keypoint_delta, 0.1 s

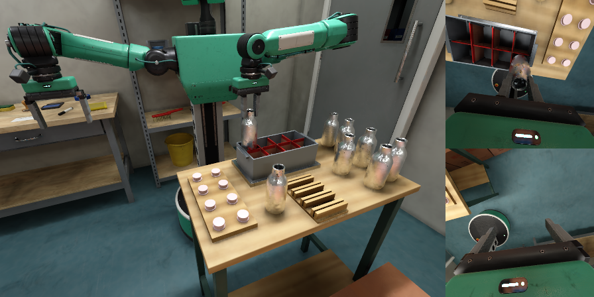R -469 209 584, 0 100 0, -96 0 -28, 110. L 85 244 696, 0 100 0, -93 0 -36, 32. Base. Camera 466, -2 48 88, 100 4 0

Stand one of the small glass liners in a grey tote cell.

R500500500500500500500500500 L500542500529500511470500488 B500500500
